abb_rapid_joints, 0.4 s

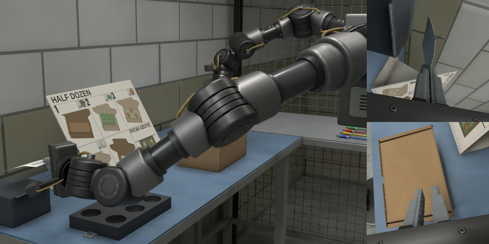R joints 104 15 -128 71 -26 42 -109, 639 -61 1000, -7 57 -82, 99 11 -1, 13. L joints 58 69 -104 49 47 31 19, 632 653 994, 94 -33 -9, 10 0 100, 0. Torso joints 758. Base. Camera -229 1340 1308, 57 -80 -20, -82 -58 0
T_ROB_R: MoveAbsJ [104.1,15.3,-127.6,70.5,-25.5,42.1,-109.2], vmax, fine, tool0;
T_ROB_R: g_MoveTo 12.9;
T_ROB_L: MoveAbsJ [58.2,68.5,-104.4,49.1,46.9,30.5,19.2], vmax, fine, tool0;
T_ROB_L: g_MoveTo 0.2;
Set_torso [757.6];
Set_base [0.0,0.0,0.0];

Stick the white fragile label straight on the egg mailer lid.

T_ROB_R: MoveAbsJ [104.1,15.2,-127.7,70.3,-25.5,42.2,-109.2], vmax, fine, tool0;
T_ROB_L: MoveAbsJ [68.0,79.0,-111.1,81.8,38.5,18.7,1.5], vmax, fine, tool0;
T_ROB_L: g_MoveTo 0.1;
